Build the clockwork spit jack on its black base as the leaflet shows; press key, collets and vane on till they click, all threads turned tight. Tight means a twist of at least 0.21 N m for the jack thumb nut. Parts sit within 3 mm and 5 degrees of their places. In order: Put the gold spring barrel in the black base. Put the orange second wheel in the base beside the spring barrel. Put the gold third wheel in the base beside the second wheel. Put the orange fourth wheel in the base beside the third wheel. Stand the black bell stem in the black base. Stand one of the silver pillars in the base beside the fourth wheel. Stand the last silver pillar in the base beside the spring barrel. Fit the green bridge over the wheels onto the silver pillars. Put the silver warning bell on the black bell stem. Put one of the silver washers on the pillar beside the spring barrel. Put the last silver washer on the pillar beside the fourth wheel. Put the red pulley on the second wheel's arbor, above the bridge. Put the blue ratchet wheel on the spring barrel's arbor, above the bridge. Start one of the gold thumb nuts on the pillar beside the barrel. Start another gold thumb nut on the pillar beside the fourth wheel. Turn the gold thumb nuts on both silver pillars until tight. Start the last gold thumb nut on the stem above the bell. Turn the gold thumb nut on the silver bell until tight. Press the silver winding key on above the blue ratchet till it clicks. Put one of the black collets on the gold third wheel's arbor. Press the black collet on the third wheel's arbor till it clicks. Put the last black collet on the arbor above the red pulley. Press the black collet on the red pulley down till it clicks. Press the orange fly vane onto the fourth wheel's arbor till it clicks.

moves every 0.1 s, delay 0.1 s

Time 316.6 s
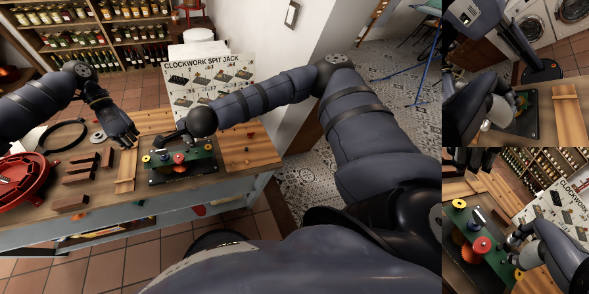C555 R478609333498600505449495586020t515529624i524564625m506565625r490540566l478539560e569550332 L428604325504600496435506576000t522456580i517452624m506456574r490460567l478461560e387558276

R553514513499509500500 L552501514492487493500i500501500e521510519
R553514512499509500500 L552501513492487492500i500499500e521511517
R553513511500508500500 L551501512492487492500i500499500e522515516
R553514511500508500500 L548503512492487493500e521518512
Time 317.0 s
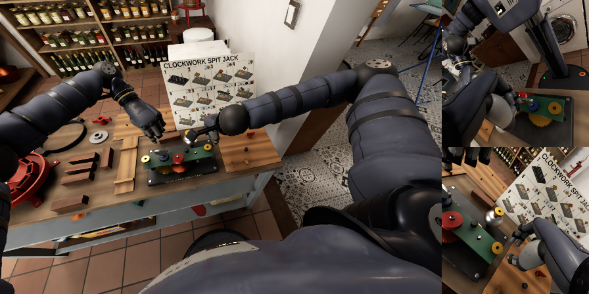C555 R500613338498600504460496592020t515529624i524564625m506565625r490540566l478539560e590551325 L451604329515598485423521560000t522456581i517452625m506456574r490460567l478461560e395561284

R553514512500509499500 L540513510493489494500e519519510
R552516513499509499500 L530524507496493496500
R545523511499508500500 L516529504498496498500i500498501
R537530508500506500500 L505525501
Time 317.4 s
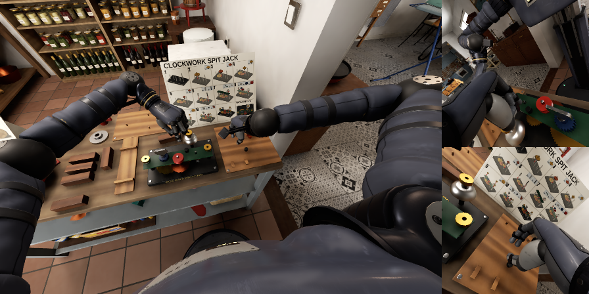C555 R523619343499600504472496596020t515529624i524564625m506565625r490540566l478539560e609554313 L469609333526594478417533545000t521457581i518455624m506456574r490460567l478461560e404569288

R521531505e511508489 L500515500
R507527502e498508500 Li499498501
R500515500e495506503
R499505499e497502502
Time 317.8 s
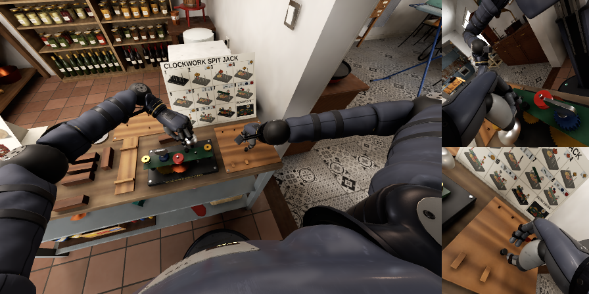C555 R533632345499600504477496597020t515529624i524565625m506565625r490540566l478539560e615558307 L470616334527594478417534543000t521456581i518453624m506456574r490460567l478461560e406573288

Li500499500
hold
L500501499
L499505499i500498501
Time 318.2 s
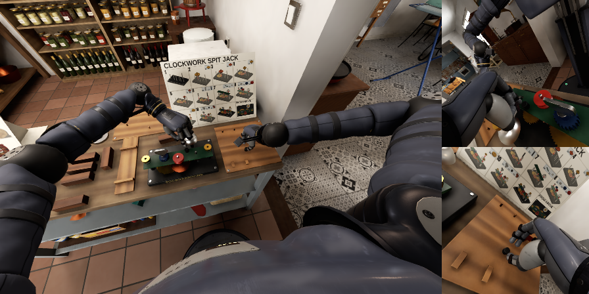C555 R533633345499600504477496597020t515529624i524564625m506565625r490540566l478539560e615558308 L470616334527594478417534544000t521456581i518454624m506456574r490460567l478461560e406573288

L499508499i500498501
R500500500 L499508499
R500500500500501500500 L500506499
L500505500
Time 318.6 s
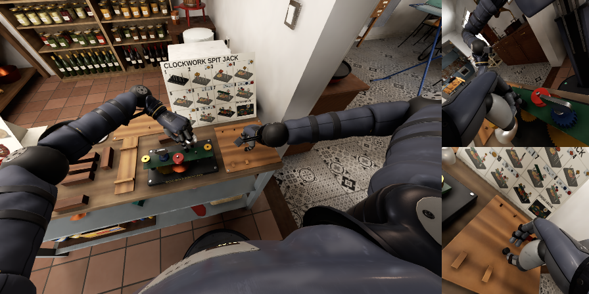C555 R533633345499600504477496597020t515529624i524564625m506565625r490540566l478539560e615558308 L470618333527594478417534544000t521456581i518453624m506456574r490460567l478461560e406574288

L500504500
L500505500
L500507500500501500500i499500500
L500509500
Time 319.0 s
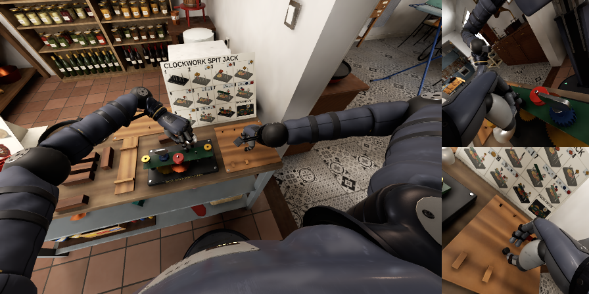C555 R533633345499600504478496597020t515529624i524564625m506565625r490540566l478539560e614558308 L470620334527594478417534544000t522456581i518452625m506456574r490460567l478461560e406575288

L500511500
L500512501
L500513501
hold
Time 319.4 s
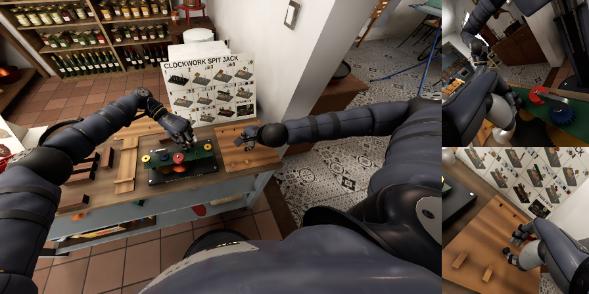C555 R533633345499600504478496597020t515529624i524564625m506565625r490540566l478539560e614558308 L470620334528594478417535545000t522456581i517452625m506456574r490460567l478461560e407575289

hold
L500509500
L500504500
L500500500e497496499
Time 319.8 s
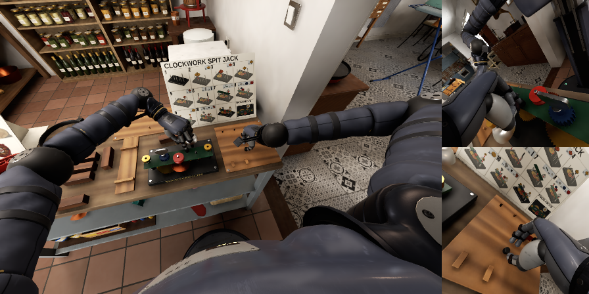C555 R533633345499600504478496597020t515529624i524564625m506565625r490540566l478539560e614558308 L470620334528594478417535544000t522456581i517452625m506456574r490460567l478461560e407575289

L500496500e497494500
L500495500
hold
hold
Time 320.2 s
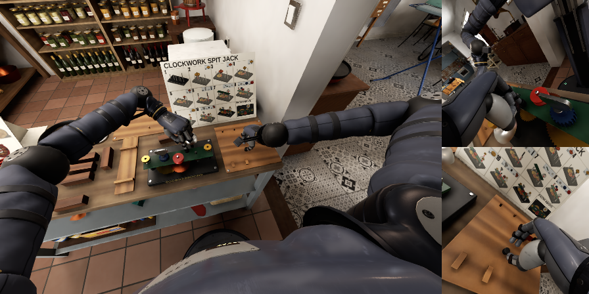C555 R533633345499600504478496597020t515529624i524564625m506565625r490540566l478539560e615558308 L470619333527594478417534544000t522456581i517452625m506456574r490460567l478461560e406574288

hold
R500505501
R500511501 L500500500
R500514501
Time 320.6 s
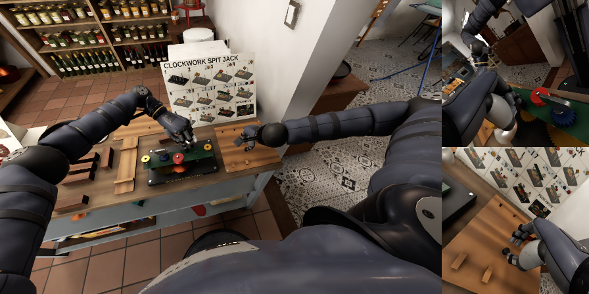C555 R533634345499600504478496597020t515529624i524564625m506565625r490540566l478539560e614558308 L470619333527594478417534544000t522456581i517452625m506456574r490460567l478461560e406574288

R500514500t500504500i500497500m500496500
R500510500t500505500i500496500m500495500
R500506500m500495500
R500503500t500505500i500496500m500495500
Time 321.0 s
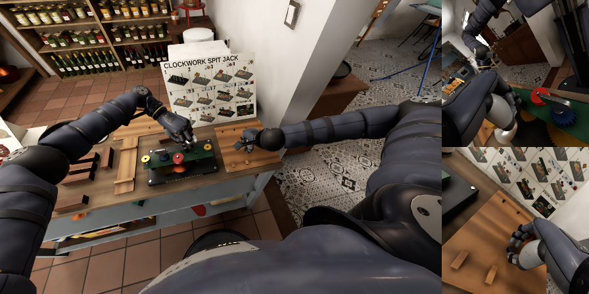C555 R533639345499600504478496597015t515532624i524562625m506562625r490540566l478539560e613561308 L470619333527594478417534544000t522456581i517452625m506456574r490460567l478461560e406574288

R500502500t500504500i500496500m500495500
Rt500499500i500496500m500499500
Rt501504499i500499500m500499499
Rt501509497i499498499m500497498r500501498l500500498
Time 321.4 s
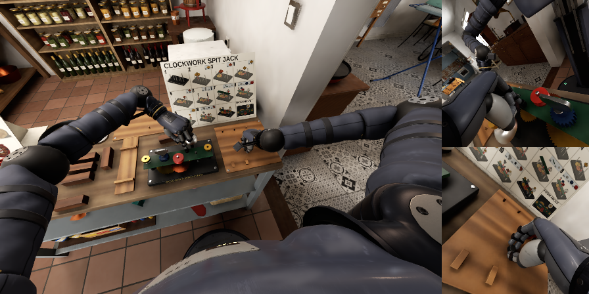C555 R533640345499600504478496597010t515534625i524559626m506558626r490540566l478539560e613561309 L470619333527594478417534544000t522456581i517452625m506456574r490460567l478461560e406574288

Rt502515495i499496498m499494497r500500497l501500497
R500498499t501509497i499497498m500496498 L500498500
R500488500r500500497l501501497 L500487500
R500474501i499496499r500500497 L498474499
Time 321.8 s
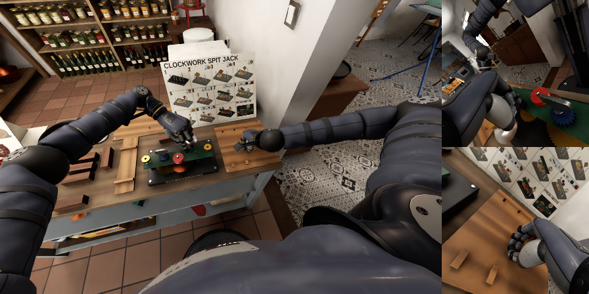C555 R533640345499600504478496597008t515536624i524560625m506558625r490540563l479539557e613561309 L470618333527594478417534544000t522456581i517452625m506456574r490460567l478461560e406574288

R500461500l500500498 L486467496502499502500
R498453498i499495499r500500497l500500498e506479495 L472468493504499505500e474478487
R491453496 L460477489506500508500e470477483
R482458494500501499500t500510497m499495498r500501497l500501498 L452487487507500509500e468482477
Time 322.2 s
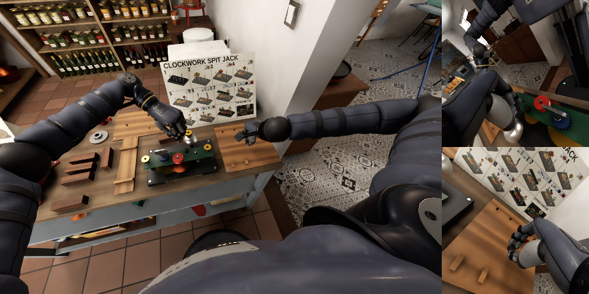C555 R533625345499600504478496597008t515536624i524560625m507558625r490540560l479540554e616555306 L464606332524595481416530545000t522456581i517452625m506456574r490460567l478461560e399567286

R468473489499502499500t500511497i499494498l500501498 L449493488507500509500e469486473
R456488486500503500500r500501498 L449494488507500509500e473487475
R451496484500504500500r500501498l500501498 L449494488507500510500e475486474
R451497483500504500500m500495498 L452494488507499510500
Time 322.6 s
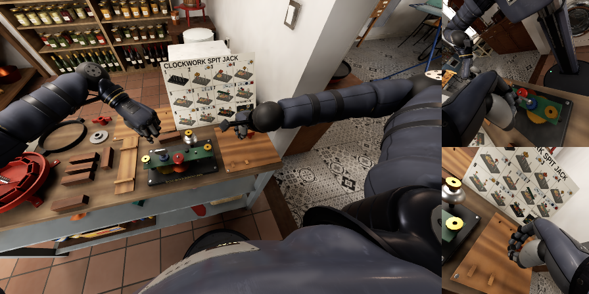C555 R520613341500600504481496598008t515536624i524560625m506558625r490541557l478541552e605550316 L443602327511599492413513547000t522456581i517452625m506456574r490460567l478461560e386560275

R452497483500504500500 L466500491505500507500
R452497483500503500500t502511496r499502499e438502523 L481506494502500504500
R452497484500503500500e436500517 L492507498
R452497484500504500500e438503512
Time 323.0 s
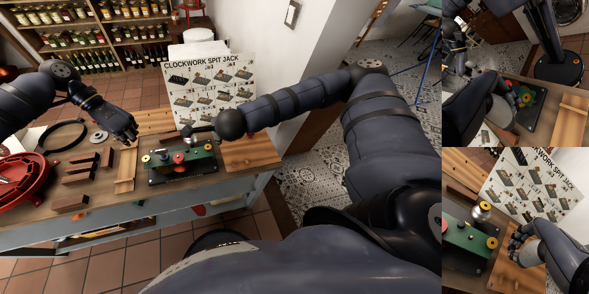C555 R499611334500600504486496599008t514536624i524560625m506558625r490542556l478542551e580551330 L427602324500600500412500547000t522456581i517452625m506456574r490460567l478461560e379557267

R451497483500504501500e438504506
R451497482500503501500e440503501
R453498483500503500500e444505497 L501499500501500500500
R457502485500503500500e450506494
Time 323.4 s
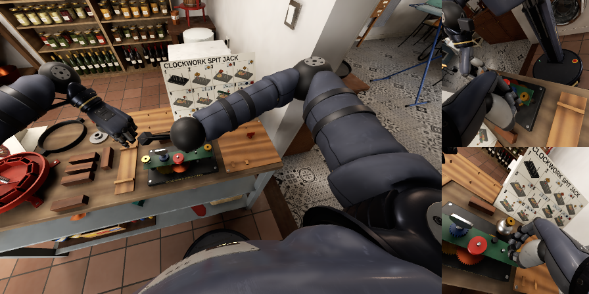C555 R478610327500600504492496600007t515536624i524560625m506558625r490543555l478542551e553552333 L426603324500600500412500547000t522456581i517452625m506456574r490460567l478461560e379558266

R471511490e467509494
R486516495e484511496
R497512499e494505498
Re500501500
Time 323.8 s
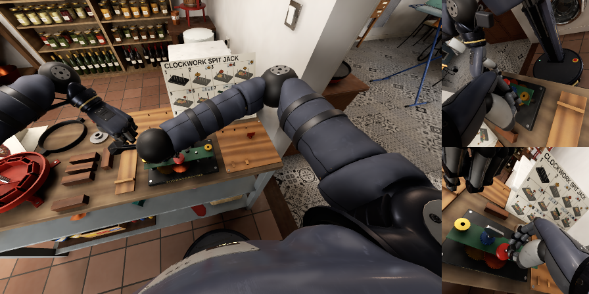C555 R465614323501600504495496600007t515536624i524560625m506558625r490543555l478542551e538556331 L427603324500600501412500547000t522456581i517452625m506456574r490460567l478461560e380558266

R501500500
hold
Rt501510497i498493498
hold
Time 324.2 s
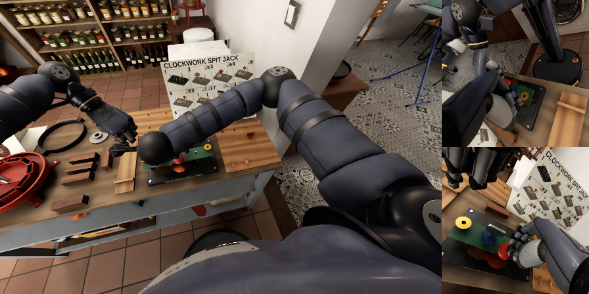C555 R465615323500600504495496600007t515536624i524560625m506558625r490543555l478542551e538556331 L426602324500600500412500547000t522456581i517452625m506456574r490460567l478461560e379558266

R500501500
R500503499
R500504499500501499500
R500504500
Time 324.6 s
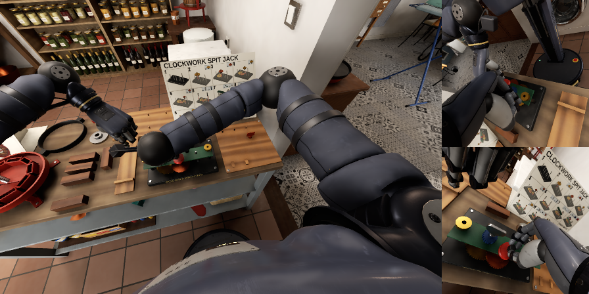C555 R464615323500600504495496600008t515536624i523560625m506558625r490543555l478542551e537557331 L426602324500600501412500547000t522456581i517452625m506456574r490460567l478461560e379558266

R500504500500500500500
hold
hold
hold
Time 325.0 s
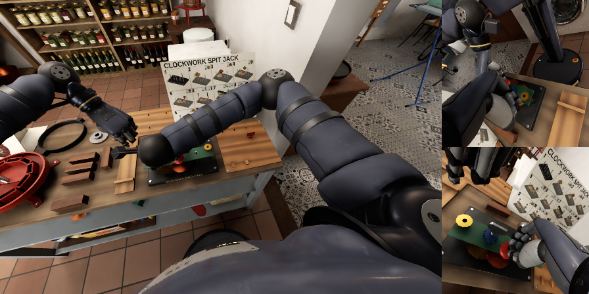C555 R465617322501600504495496600008t515536624i523559625m506558625r490543555l478542551e537557331 L426602324500600500412500547000t522456581i517452625m506456574r490460567l478461560e379558266

R500501500
R500503500t500508498i499495498m500497499
Rt500503499i500498499m500499499
R500499500t500499500i500501500m500501500
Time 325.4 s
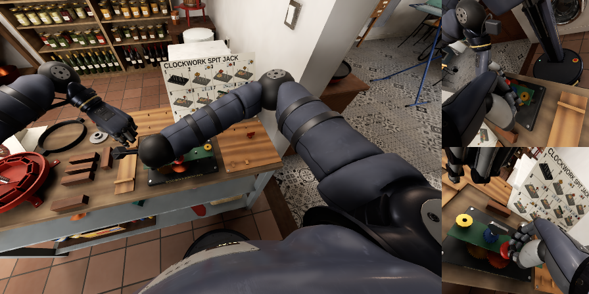C555 R465618323501600504495496600008t515536624i523559625m506558625r490543555l478542551e537558331 L426602324500600500412500547000t522456581i517452625m506456574r490460567l478461560e379558266

Rt500498500i500503500m500502500
Rt500497500i500504500m500503500
Rt500496500i500504500m500504500
hold
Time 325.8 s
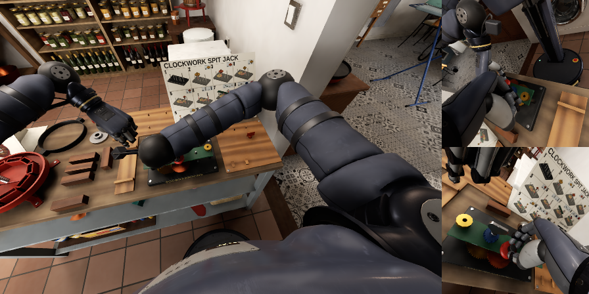C555 R465617323501600504495496600013t514533624i523562625m506560625r490543555l478542551e537558331 L426602324500600500412500547000t522456581i517452625m506456574r490460567l478461560e379558266

Rm500503500r500499502l500499501
R500498500t501498500r500498506l501498505 L501499500
R500487500r500498504l500498504 L506494500499498499500
R503476501t501503500i500496500m500497500r500498509l501498508 L513490500499495497500
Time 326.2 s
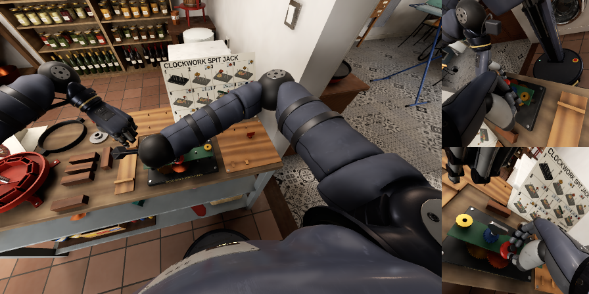C555 R465617323501600504495496600019t514530624i523565625m506564625r490542558l478541552e537558331 L427602324500600500412500547000t522456581i517452625m506456574r490460567l478461560e379558266

R515474507501499500500t500505500i500498500m500499500r500499506l501499505 L524494500498488494500
R528479515501498500500t500503500i500497500m500498500e534483507 L533501500497480490500
R539492521500497500500t500503499i500498499m500499499e547488507 L540506501496476488500
R544504524500497500500t501507498i500495499m500496499r500500498l500500498 L542507500496475487500
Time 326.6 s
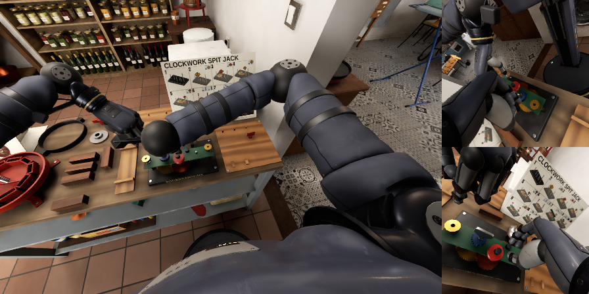C555 R471607326500600505494495600014t515533624i524562625m506563625r490540566l479539559e545552332 L436600324509600498405509531000t522456581i517452625m506456574r490460567l478461560e379559265

R545510525501497500500t500501500i500499500m501500500r501500500l500500501 L542507500496475487500
R545510525501497500500t500504499i500498500m500498500r500500499l500500499 L539507500496476487500e495512487
R545510525501497500500t499496501i500502501m500501501r500500501l500500501 L532511500497480489500e496510489
R545510525501497500500 L525516499498485492500
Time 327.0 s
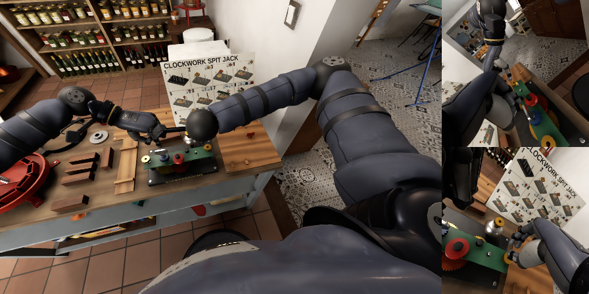C555 R490610336500600505489495599009t516536623i524559625m506561625r490540565l479539559e569552332 L455604324527596498404527494000t522456581i517452625m506456574r490460567l478461560e376565260

R545510525501497500500r500500501e555500482 L516520499499492496500
R545510525501497501500e553498479 L508521500500497498500
R545509525501497501500 L503514500
R545509525501497500500
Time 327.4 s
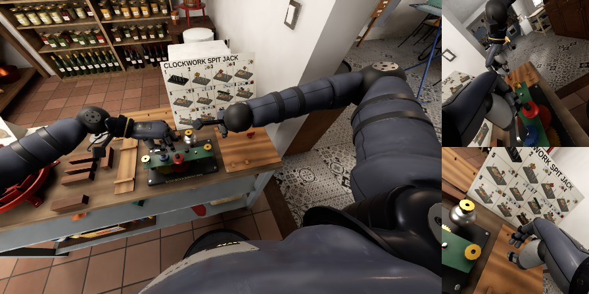C555 R509614347499600507484493599012t515534624i524561626m506561625r490540566l478539559e593551324 L462611324534594500408534480000t522456581i517452625m506456574r490460567l478461560e377570259

R545509525501497500500
R545511524501497500500e536500471
R542516523501497500500e529500474
R536520521501498500500
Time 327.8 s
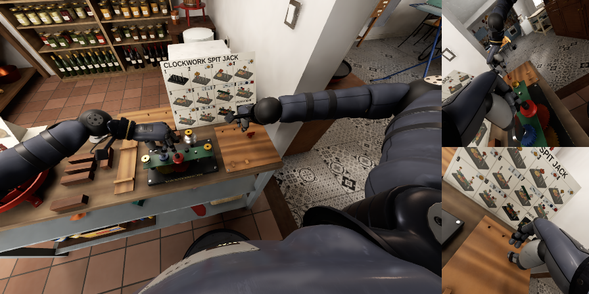C555 R529619357499600508480492598012t515533624i524561626m506561625r490540566l478539559e611552311 L463612324535594500408534480000t522456581i517452625m506456574r490460567l478461560e377571259

R523523512
R510522505
R502514501
hold
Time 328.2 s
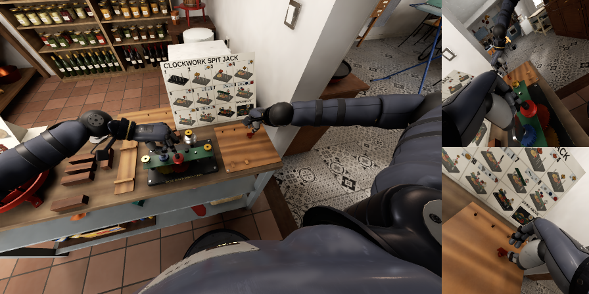C555 R540628363499600508478492597012t515533624i524561626m506561625r490540566l478539559e617555306 L463612324535594500408534480000t522456581i517452625m506456574r490460567l478461560e377571258

R499499500500499500500
hold
R500500500
hold
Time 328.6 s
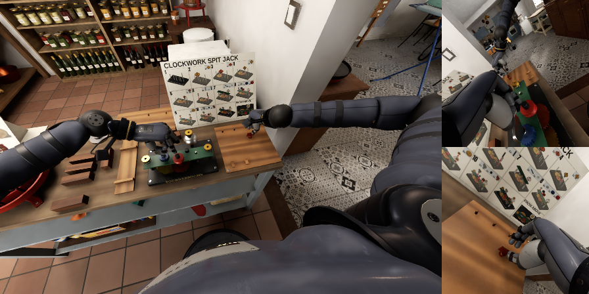C555 R540629363498600508477491597012t515533624i524561626m506561625r490540566l478539559e617555306 L463612324535594500408534480000t522456581i517452625m506456574r490460567l478461560e377571259

L500505500
L500509499
L500509499
L500507500
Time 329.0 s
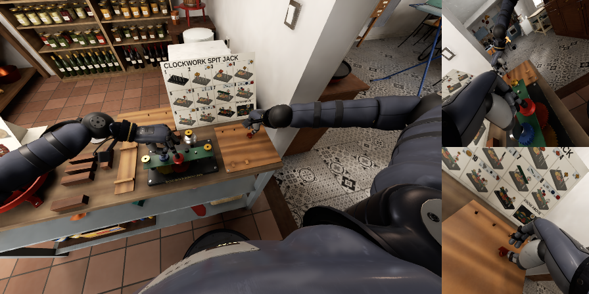C555 R540629363498600508477492597012t515533624i524561626m506561625r490540566l478539559e617555306 L463615324535594500408534480000t522456581i517452625m506456574r490460567l478461560e377572258

L500506500
L500506499
L500508499
L500510500
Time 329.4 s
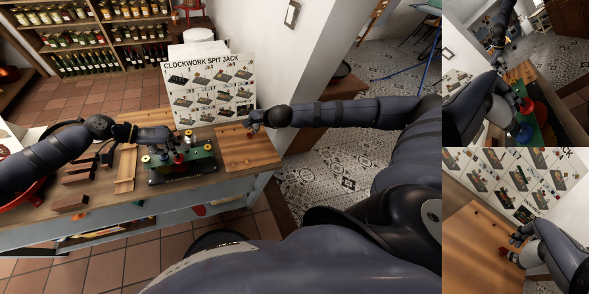C555 R540629363498600508477491597012t515533624i524561626m506561625r490540566l478539559e617555306 L463616324535594501408535480000t522456581i517452625m506456574r490460567l478461560e377573258

L500512500500500501500i500501500
L499513499
L499513499
hold
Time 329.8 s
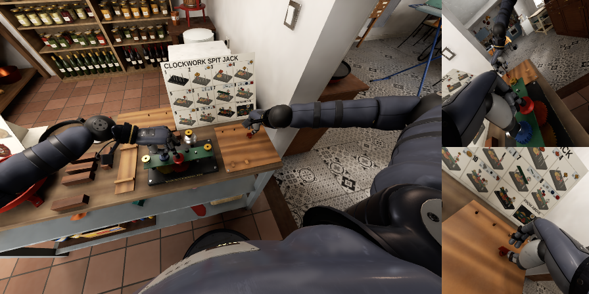C555 R540629363498600509477491597012t515533624i524561626m506561625r490540566l478539559e616555306 L462617324535593502408535480000t522456581i517452625m506456574r490460567l478461560e377573259

hold
L500509500
L500504499
L500499499
L500496499
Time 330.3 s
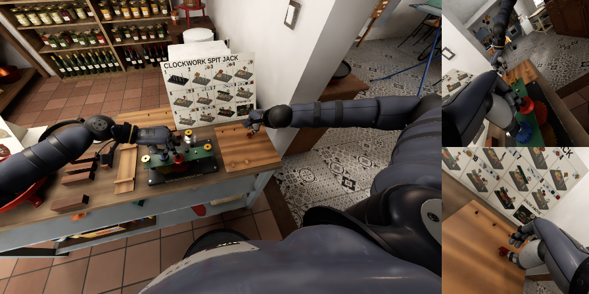C555 R540629363498600508477491597012t515533624i524561626m506561625r490540566l478539559e617555306 L463616324535594501408534480000t522456581i517452625m506456574r490460567l478461560e377573258

L500495499
R500499499
L500499500
hold
